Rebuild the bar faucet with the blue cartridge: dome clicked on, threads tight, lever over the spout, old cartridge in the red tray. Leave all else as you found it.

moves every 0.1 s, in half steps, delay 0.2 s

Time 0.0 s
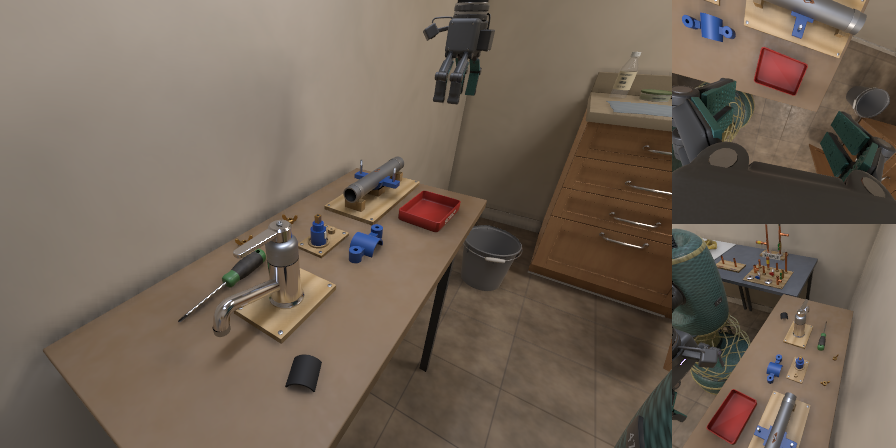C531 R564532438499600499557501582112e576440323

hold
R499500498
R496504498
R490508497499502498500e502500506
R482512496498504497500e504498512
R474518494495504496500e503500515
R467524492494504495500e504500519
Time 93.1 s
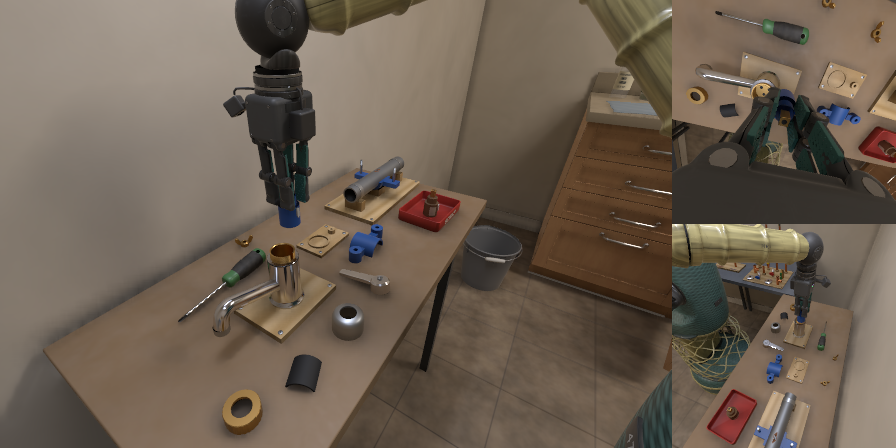C531 R479556361500600501557499582022e588469401

R499522491
R500510500
hold
R500500500
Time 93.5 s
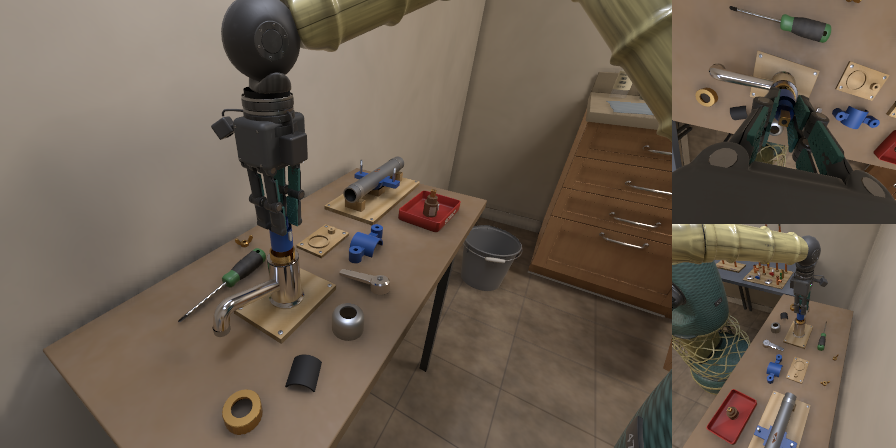C531 R478560357500600500557500582022e585469399

hold
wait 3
R500500500
R499504498500504500500
R500506497500506500500
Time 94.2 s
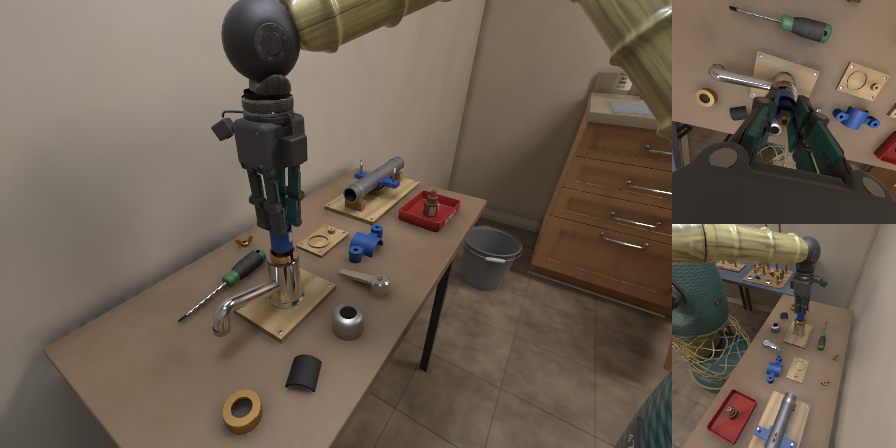C531 R478560357500600500557500582022e585469400

R502508499
R500510500
R500512500
R500510500
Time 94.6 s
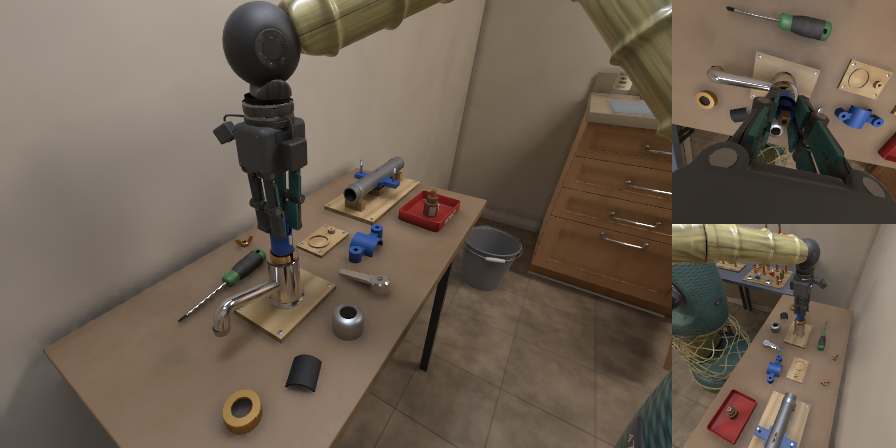C531 R478562357500600500559500581022e585469399

R500510500
R500512500
R500514500e495508506
R500514500
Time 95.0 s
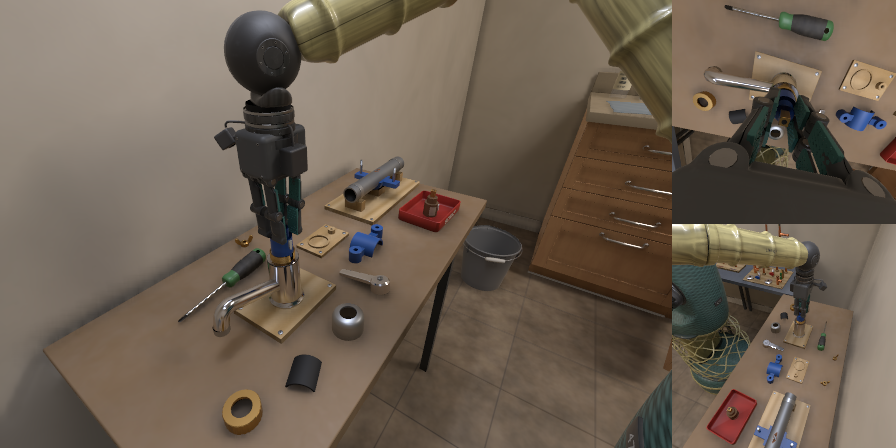C531 R478564357500600500559500581022e584469399

R500512500
R500512500
R500512500
R500512500
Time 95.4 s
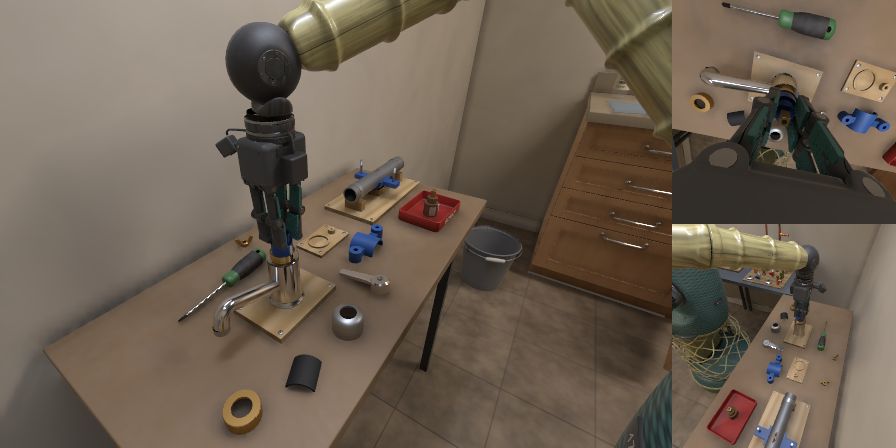C531 R478567357500600500559500581022e583471400

R500512500
R500510500
hold
hold
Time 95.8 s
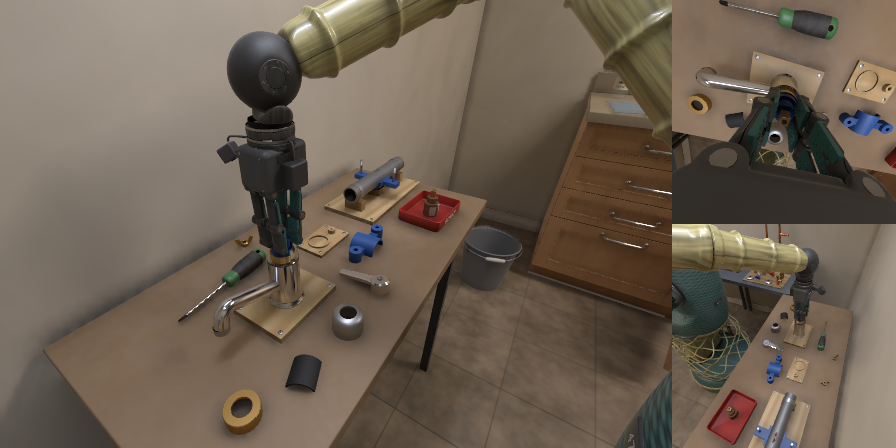C531 R478569357500600500559500581022e583471400

R500500500
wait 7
R500500500500500500539
hold
hold
hold
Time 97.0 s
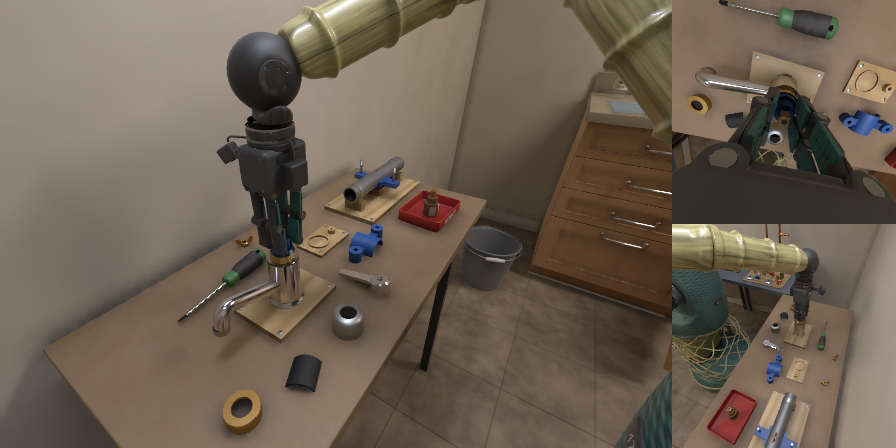C531 R478569357500600500559500581043e583471400

hold
hold
R499496498
R502482499
R501464494500498500500
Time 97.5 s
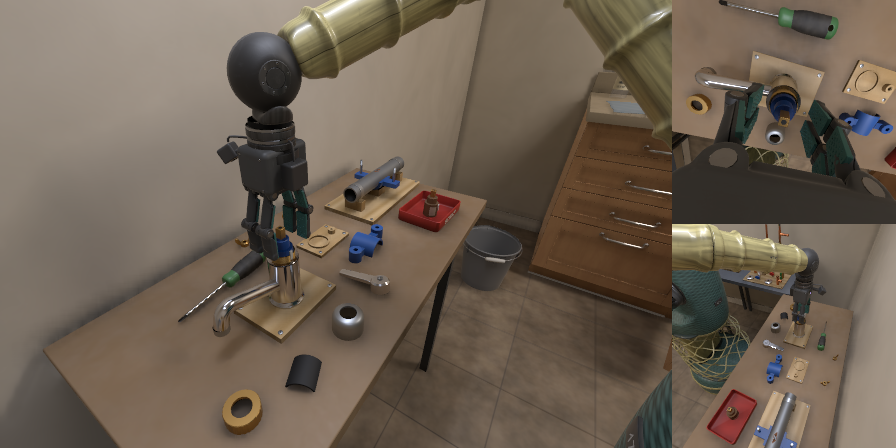C531 R478569357500600500559500581061e583471400

R495442476500484500500e506490491
R491436450500464500500e492494489
R487462416502442499500e466502483
R481490388502424499500e442512477
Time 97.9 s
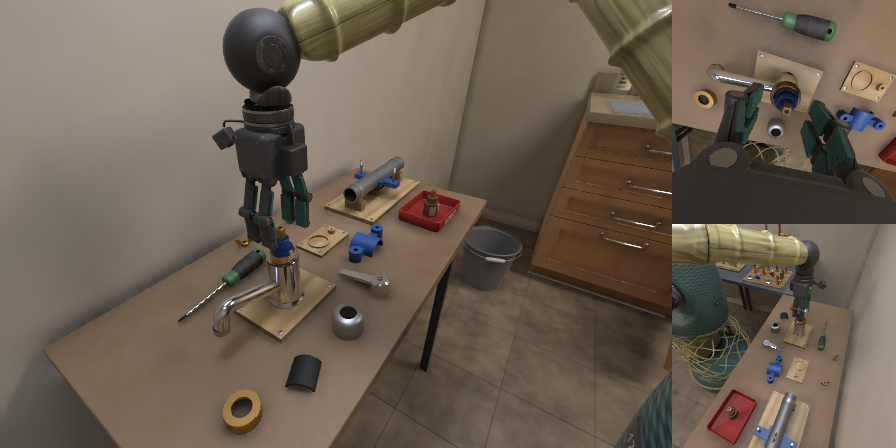C531 R477557352500600500548500588061e583469398

R479506377499416498500e430520474
R480514379499416498500e424528473
R482534385500416500500e421538475
R483560397500416500500e419548479
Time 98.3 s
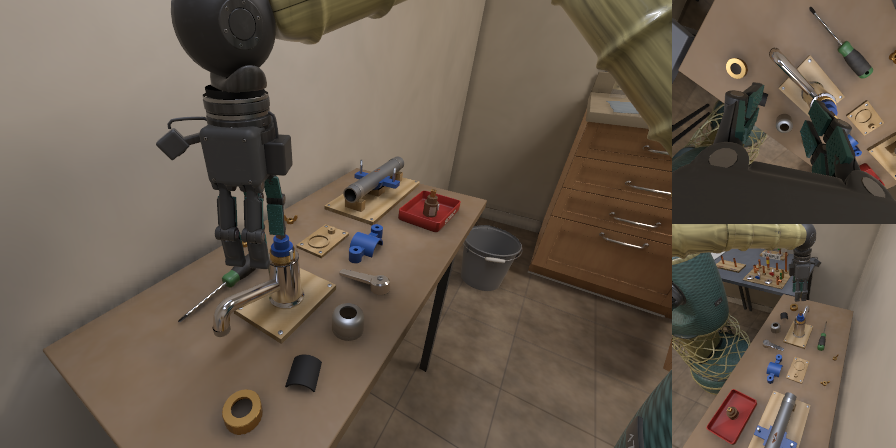C531 R473556330500600500497500600061e569472392

R486586419499418498500e421562490
R491602443499424498500e430570501
R494604467498450501500e446562504
R498592484498478501500e464546504
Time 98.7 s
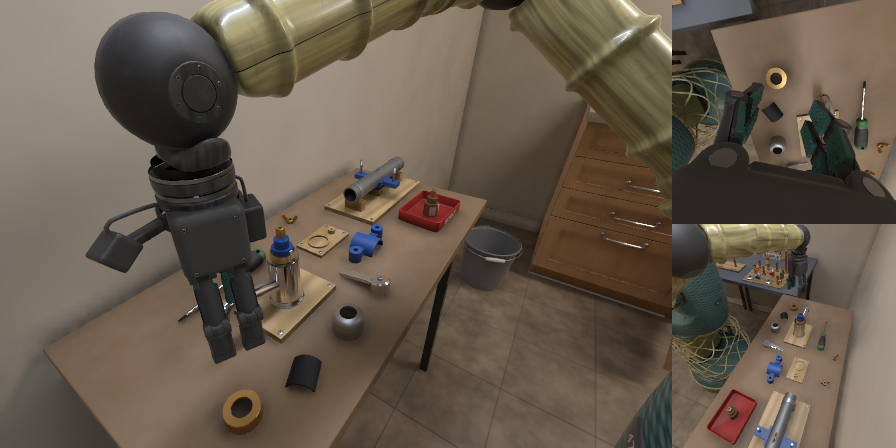C531 R470571309501600501439500579061e552485389

R501564494498494501500
R500536497
R500516500500500500500
hold
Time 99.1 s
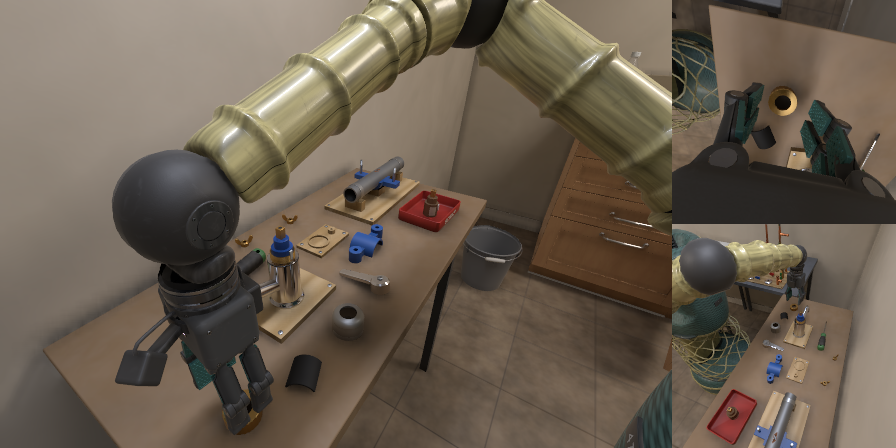C531 R469588306500600500426500567061e546492389

hold
hold
hold
hold
hold
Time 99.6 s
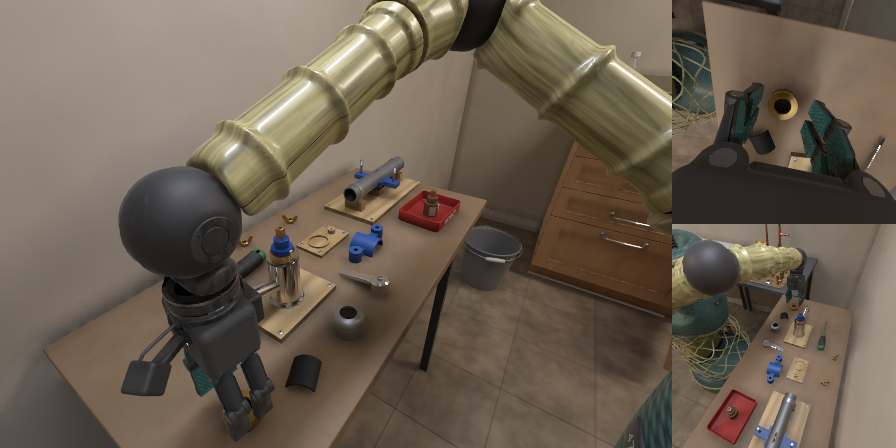C531 R469589306500600500426500567061e546492389

R504514502
R506530505
R505534504e493516507
R504530502e492518506
R501528502
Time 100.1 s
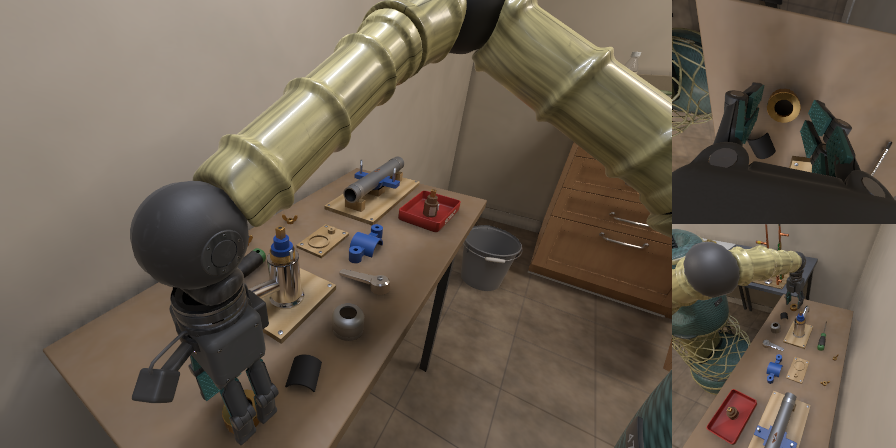C531 R470595306500600500426500567061e545494390

R500522500
R502510499
R502502499
hold
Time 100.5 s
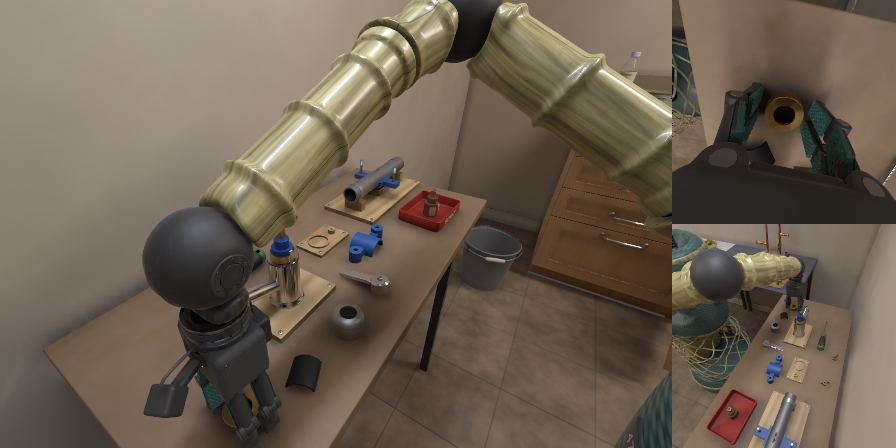C531 R470599307500600500426500567061e544496390

hold
R500500500500500500460
R500500500500500500460
R500500500500500500460
R500500500500500500490
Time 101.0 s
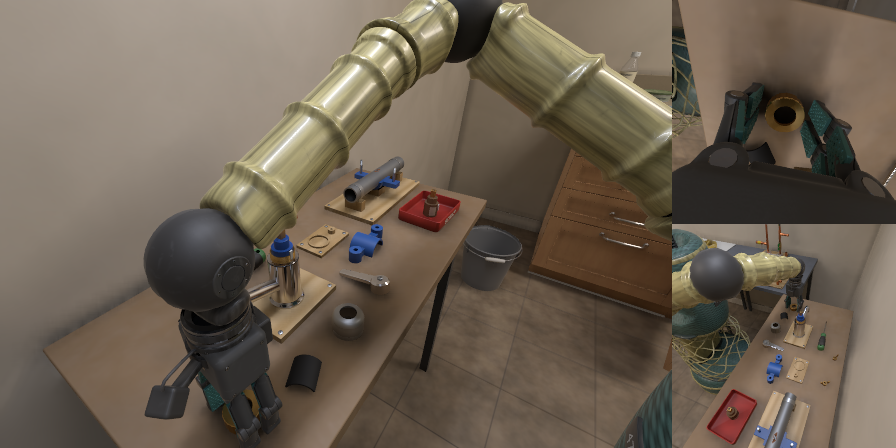C531 R471599307500600500426500567049e544496390

R500500500500500500490
R500500500500500500490
R500488500
R500468500
R501438502500498500500e521476505
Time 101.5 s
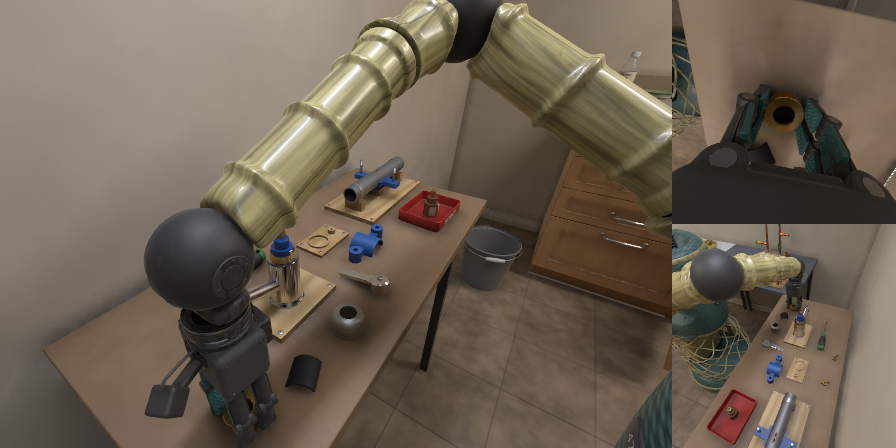C531 R470598307500600500426500567045e544495390

R501408504500496500500e530468508
R500388514500480500500e538470515
R503382525502452499500e541482527
R509388543502432499500e542496539
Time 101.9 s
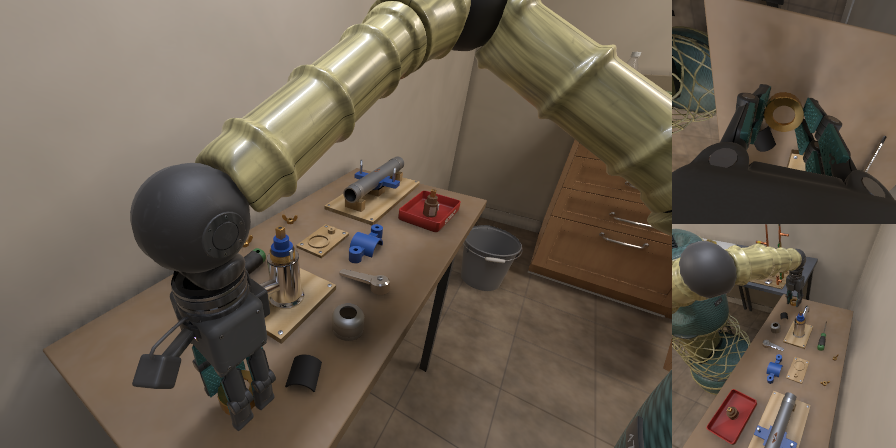C531 R471580308500600500421500562045e550489392

R508398563502426499500e546508551
R511418583500424497500e549520558
R514446603500424497500e553532568
R517472616502426499500e557542572
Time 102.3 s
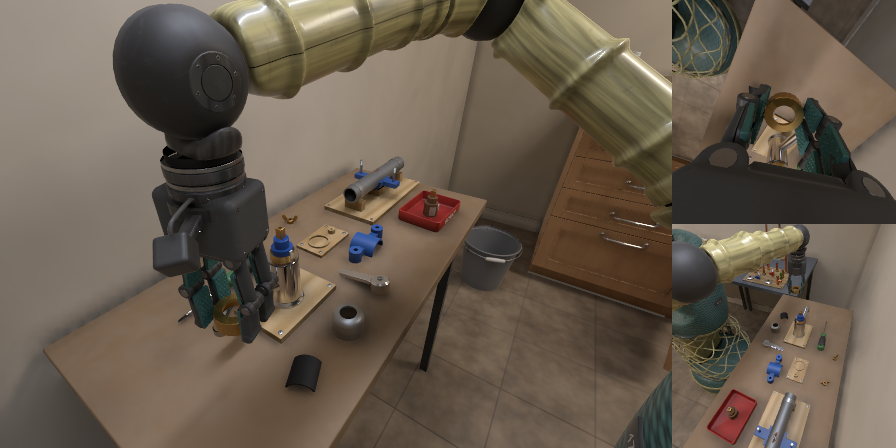C531 R472559319499600500402500519045e561490403

R517490623502426499500e557552572
R517508616502428499500e551556564
R514528606502432499500e546556558
R510542576502450499500e533548543
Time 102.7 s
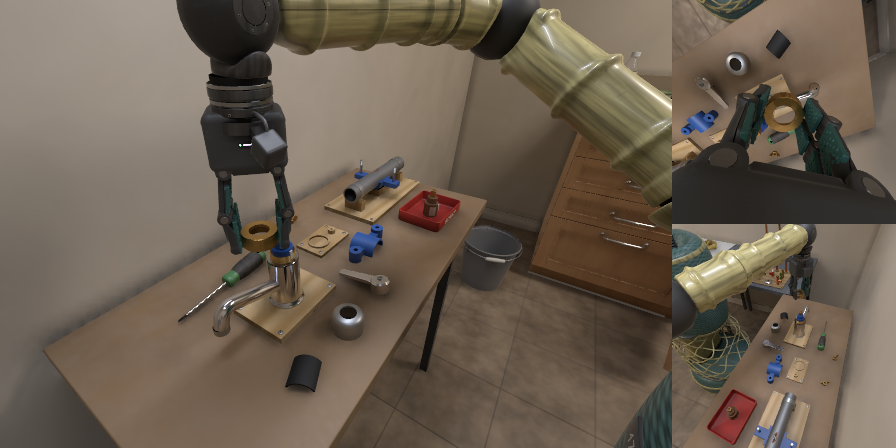C531 R476554344500600500407500464045e573501418

R504548534502478499500e512536523
R501546504e499522508
R498536497
R499522498
